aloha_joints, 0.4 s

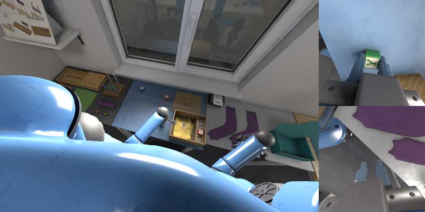R joints 36 1 110 0 -110 -97, 363 -423 121, 0 0 -100, 87 -50 0, 22. L joints -23 -7 102 0 -95 100, 370 95 33, 0 0 -100, 98 -21 0, 34. Torso joints 727. Base. Camera 92 21 874, 45 16 -88, 33 -94 0
[-0.394, -0.114, 1.772, 0.002, -1.661, 1.754, 0.36, 0.633, 0.009, 1.918, -0.001, -1.928, -1.686, 0.23, 0.727, 0.000, 0.000, 0.000]

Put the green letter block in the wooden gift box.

[-0.396, -0.116, 1.779, -0.001, -1.663, 1.756, 0.27, 0.633, 0.009, 1.918, -0.001, -1.928, -1.686, 0.23, 0.727, 0.000, 0.000, 0.000]
